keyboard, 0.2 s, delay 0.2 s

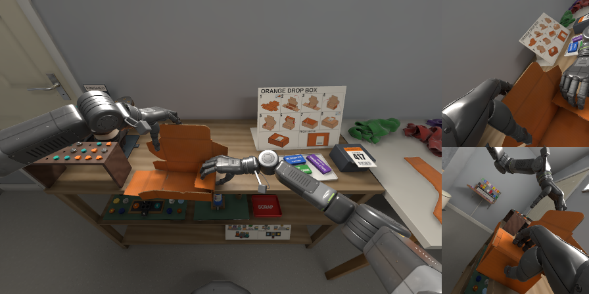R -37 534 383, -60 80 3, -80 -60 5, 52, tips 15 14 125, 21 81 126, 4 82 125, -12 77 122, -28 78 109. L -177 369 448, 13 97 20, -51 24 -83, 96, tips 16 12 123, 21 -106 124, 4 -106 126, -12 -107 122, -28 -105 102. Base. Head 0 42. Camera 1407, 0 69 72, 100 0 0

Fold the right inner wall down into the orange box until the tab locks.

R> s1 x1
